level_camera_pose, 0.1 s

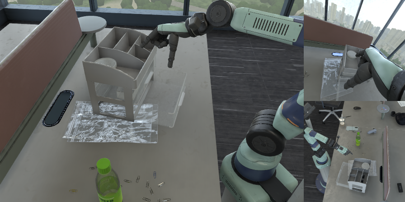R 13 441 731, -43 90 -10, -77 -31 56, 71, tips 15 -12 123, 15 105 124, 6 43 76, -10 39 69, -22 38 62. Camera 776, 0 66 75, 100 0 0
R503610433457590490423469556071t500500500i500500500m500500500r500500500l500500500

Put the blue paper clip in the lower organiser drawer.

R503611431456589492423467554051t500515501i500487501m500500498r500501497l500500498
